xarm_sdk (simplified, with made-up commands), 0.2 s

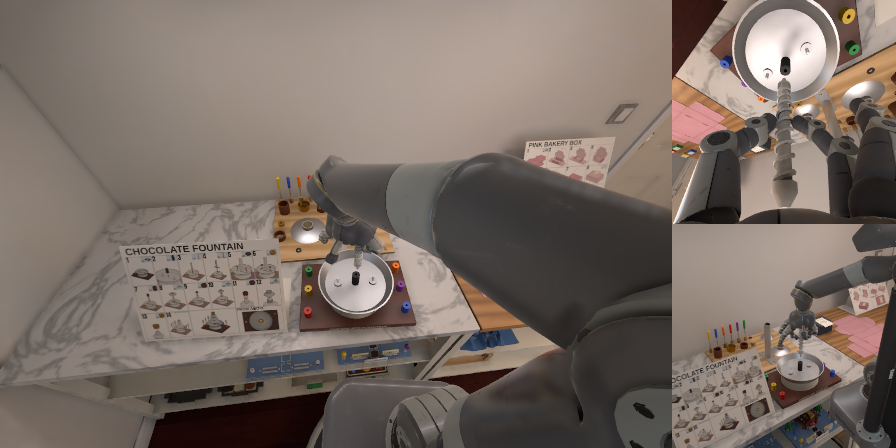R 455 118 270, 33 -19 -92, 50 87 0, 19, tips 0 -22 176, 30 94 176, 0 21 178, -30 96 176. Base. Camera 21 160 782, 70 3 -71, 4 -100 0
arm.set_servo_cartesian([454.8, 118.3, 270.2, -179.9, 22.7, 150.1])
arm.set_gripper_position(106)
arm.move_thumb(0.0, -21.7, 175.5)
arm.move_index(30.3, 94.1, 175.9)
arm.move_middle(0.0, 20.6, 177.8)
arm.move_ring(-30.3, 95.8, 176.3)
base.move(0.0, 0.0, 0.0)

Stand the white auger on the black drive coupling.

arm.set_servo_cartesian([453.5, 119.6, 256.5, -179.7, 22.3, 150.2])
arm.set_gripper_position(23)
arm.move_thumb(0.0, -11.2, 171.3)
arm.move_index(30.3, 94.2, 175.8)
arm.move_middle(0.0, 3.4, 171.6)
arm.move_ring(-30.3, 95.7, 176.3)
base.move(0.1, 0.0, 0.0)
